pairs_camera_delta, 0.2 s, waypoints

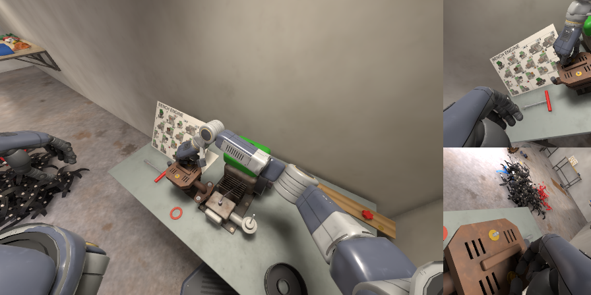R -144 72 662, 1 57 82, -100 -3 3, 0, tips 18 36 105, 19 58 106, 7 43 71, -10 41 64, -21 40 58. L -411 50 375, 1 68 73, -25 71 -66, 35, tips 15 -22 124, 21 -72 126, 4 -72 125, -13 -73 121, -28 -74 110. Base. Head 5 47. Camera 722, 0 -68 -73

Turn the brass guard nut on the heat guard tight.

R: position x=+0 y=+0 z=-1 rotation rx=-0.1 ry=-0.3 rz=-0.4 grip=+1 thumb thumb_x=+1 thumb_y=+6 thumb_z=-2 index index_x=+1 index_y=-5 index_z=-2 middle middle_x=+0 middle_y=+0 middle_z=-2 ring ring_x=+0 ring_y=+0 ring_z=-3 little little_x=+1 little_y=+1 little_z=-2 | L: position x=+0 y=+0 z=+0 rotation rx=+0.0 ry=-0.1 rz=+0.1 thumb thumb_x=+0 thumb_y=+0 thumb_z=+1 index index_x=+0 index_y=+0 index_z=+0 middle middle_x=+0 middle_y=+0 middle_z=+0 little little_x=-1 little_y=+1 little_z=+0 | base forward=+0 left=+0 turn_left=+0.0
